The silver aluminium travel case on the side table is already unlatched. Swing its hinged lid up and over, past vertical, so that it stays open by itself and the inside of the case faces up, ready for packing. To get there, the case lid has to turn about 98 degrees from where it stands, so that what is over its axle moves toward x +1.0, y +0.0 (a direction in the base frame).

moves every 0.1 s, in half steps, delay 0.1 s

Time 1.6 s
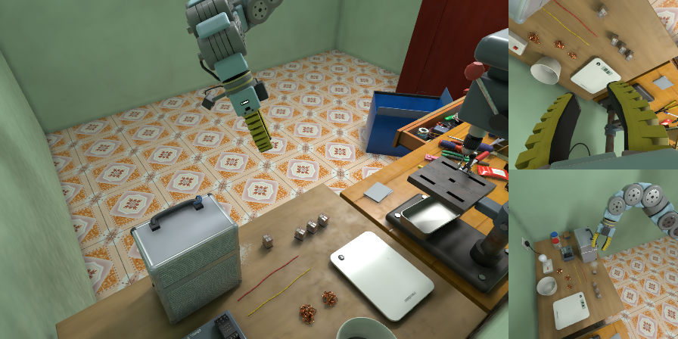C541 R501608396540588474508525597038e477571465

R400536512504542485500
R401536513505542487500
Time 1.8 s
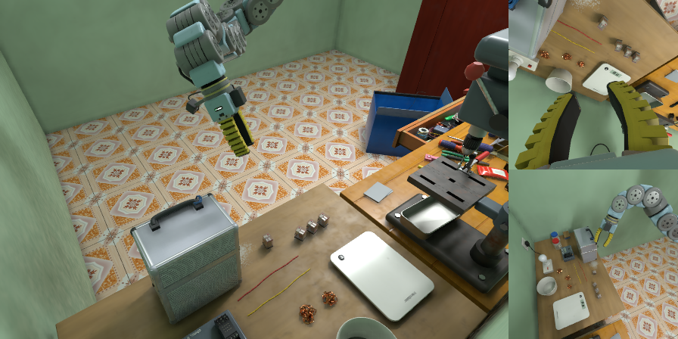C541 R490612397541586469525522594038e473577469

R402540515507544486500e468544527
R404544514508544488500e473542527
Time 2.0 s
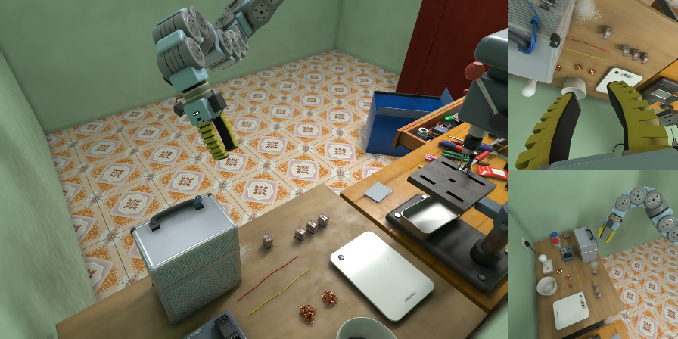C541 R479616399540584464542518589038e469582472

R406550515506544489500e475544522
R407554513507544490500
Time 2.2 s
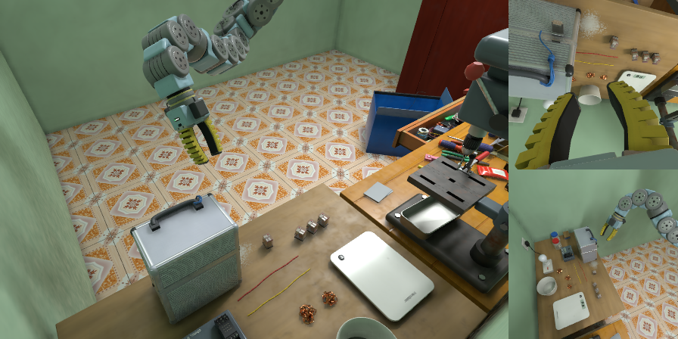C541 R470620400538584461554514583038e468585474

R414564508509544491500e469538518
R420572498512544492500e466532517
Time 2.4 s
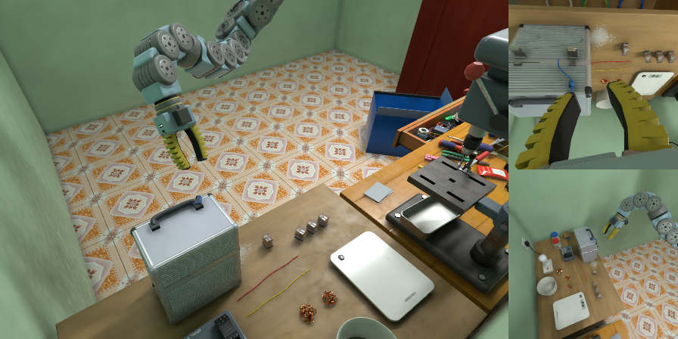C541 R460626402535583457568509573038e464590476

R434568494514540496500
R455556487510530498500
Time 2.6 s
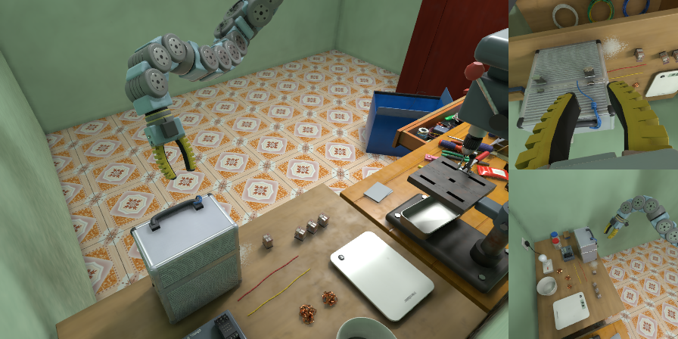C541 R450636401529585457581502559038e458594478

R476540491508518499500
R489516494503508501500
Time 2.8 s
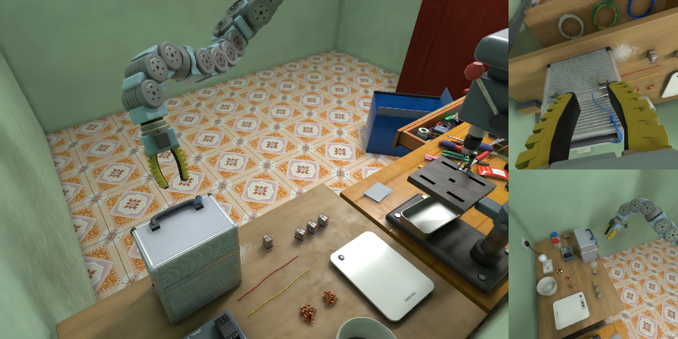C541 R447641400527586458585499553038e455596478

hold
hold
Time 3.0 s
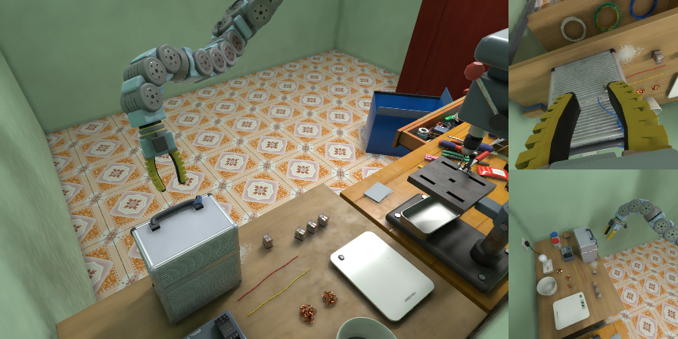C541 R446642400526587457586500552038e455596478

hold
hold
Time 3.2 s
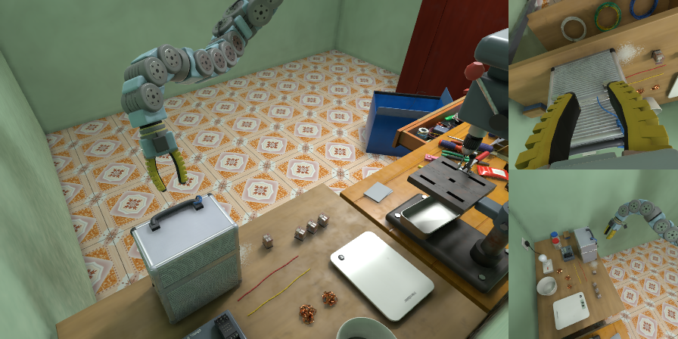C541 R447642400526586457585500552038e456596478

B500499500
B500490503
B500475508
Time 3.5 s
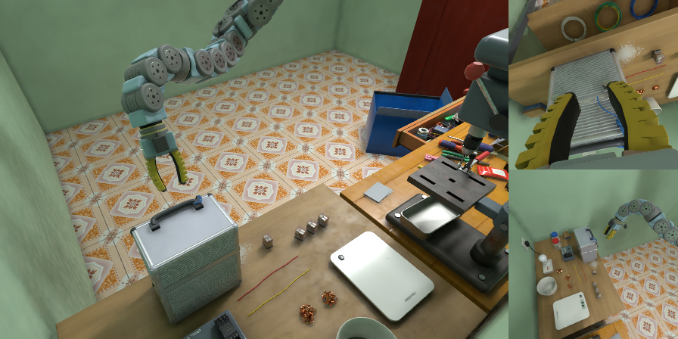C541 R447642400526587457585500552038e456596477

B500461513
B500456515
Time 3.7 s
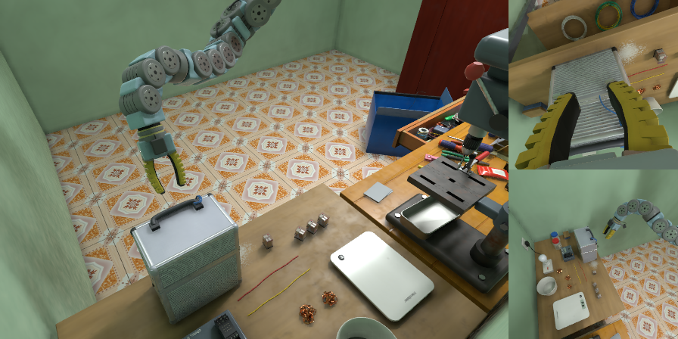C541 R445642397527587457585500553038e453596474

B499460513
B499472509
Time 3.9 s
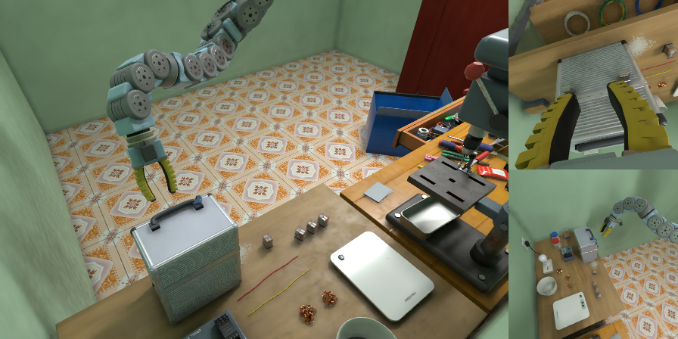C541 R440642388528586458583500555038e445596465

hold
hold
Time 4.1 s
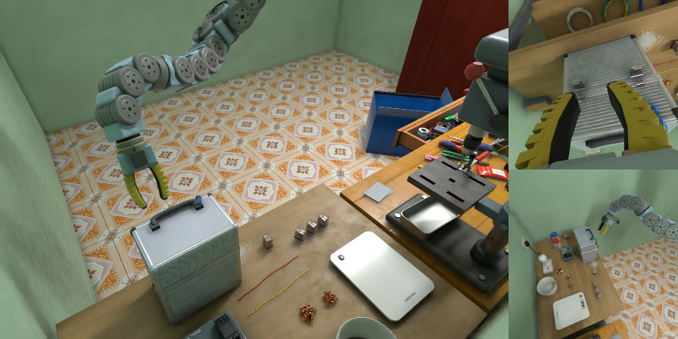C541 R437642385528587458583500556038e443596463

R504502505
hold
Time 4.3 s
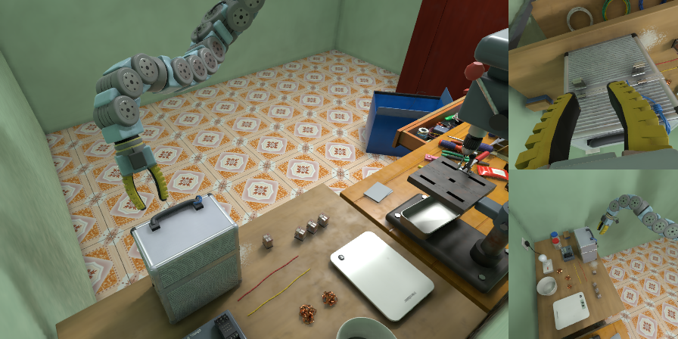C541 R438642385528587459583500556038e443596463

hold
hold
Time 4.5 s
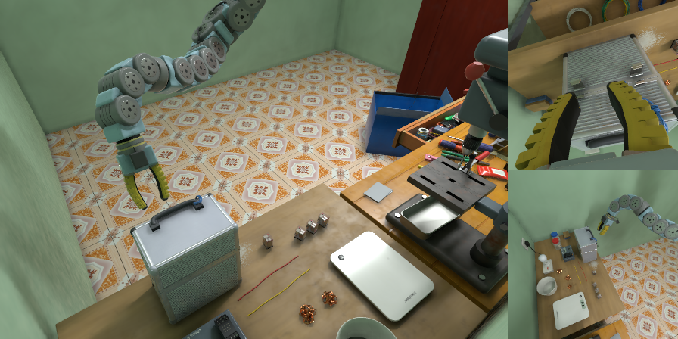C541 R438642385528587458583500556038e444596463

R511510486499500498500
R524518470497500497500
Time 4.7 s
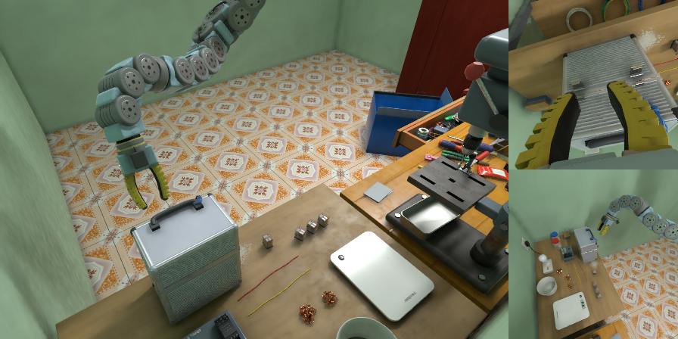C541 R438642385528587459583500556038e444596463

R532518459495500498500
R536514453495500498500
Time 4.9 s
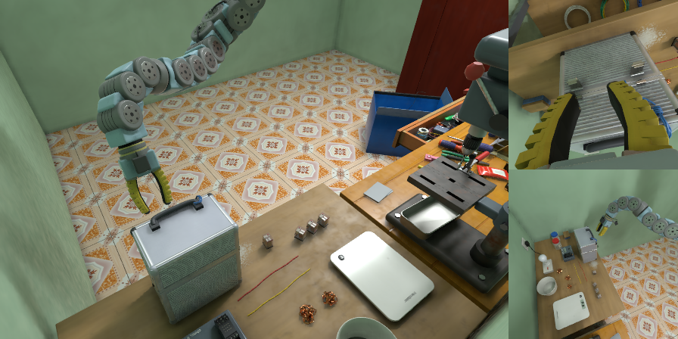C541 R441644381529586458583500556038e443596461

R530510460495500498500
R520500471
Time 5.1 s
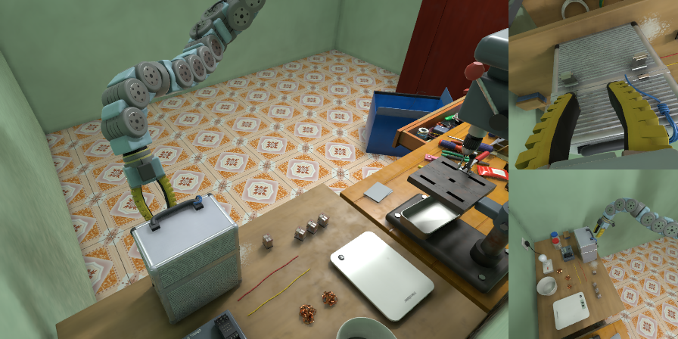C541 R445646377530585457583499556038e443595459

R514484478495502498500
R512470482
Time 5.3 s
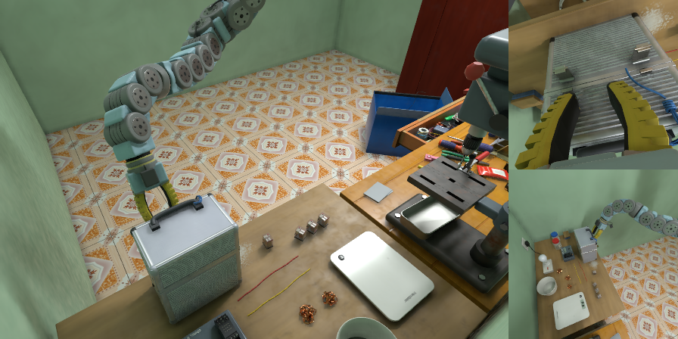C541 R447645373531584455583500556038e443593457

R512460484494500496500
R516450477493500494500e497476493
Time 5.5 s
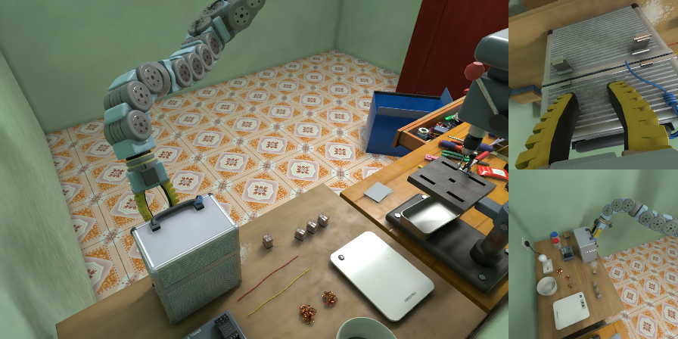C541 R448642372531583454583500556038e443592456

R520446471493500494500e495466489
R526444464491500495500e498462486
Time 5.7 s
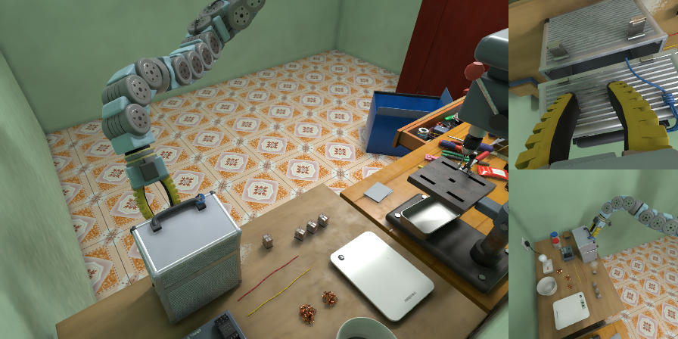C541 R449637370532582452583500556038e443590456

R530446458491500495500e500464476
R531452456493500494500e503462472
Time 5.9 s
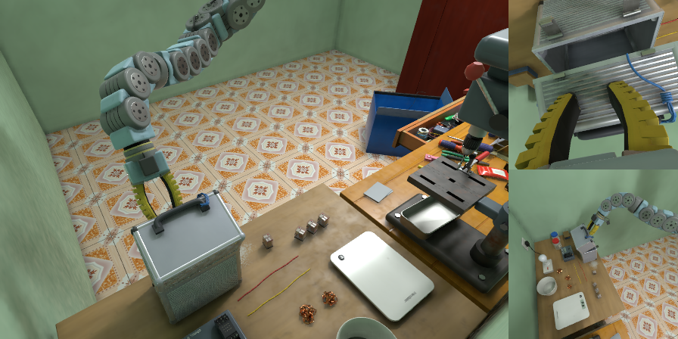C541 R452631366534579450583500556038e443586454

R532458453493500494500e504462470
R530466454492500497500e509466472
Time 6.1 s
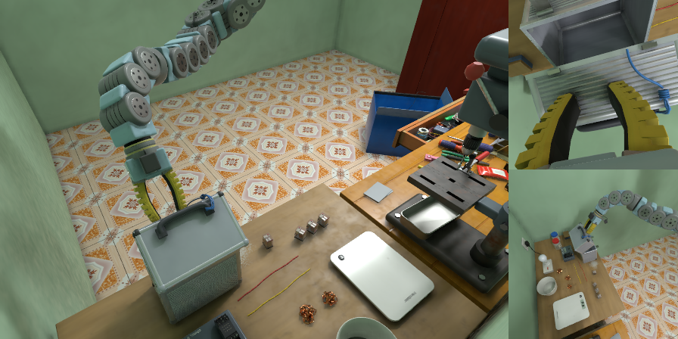C541 R456626361536577448583500556038e443582451

R527480462494500496500
R521484469
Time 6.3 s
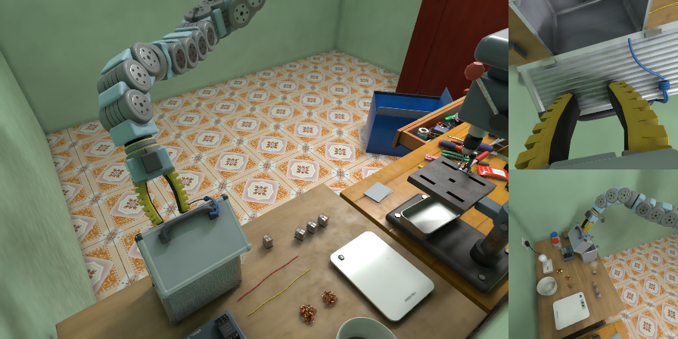C541 R460622355538575446582500557038e444576446

R513492481497502499500
R506498495497500499500
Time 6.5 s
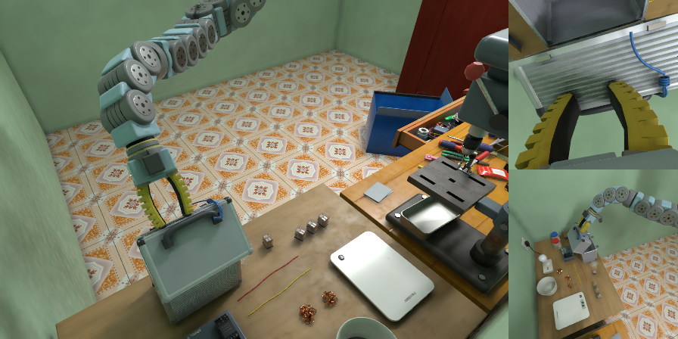C541 R462620351538574444583500556038e445575444

R489508516494500496500
R477516532490500493500e484560542
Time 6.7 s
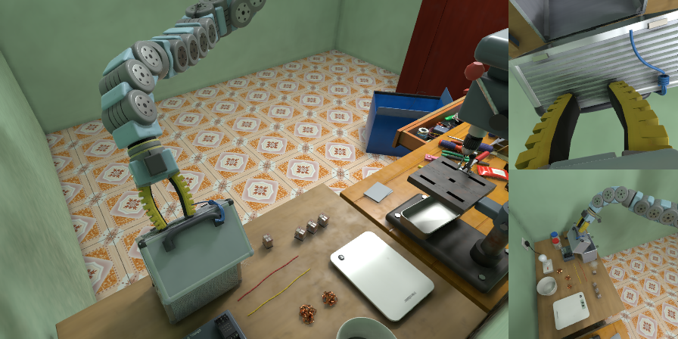C541 R462620351538573444583500556038e445575444

R476524544488500492500e488568556
R481524537485500491500e497574552
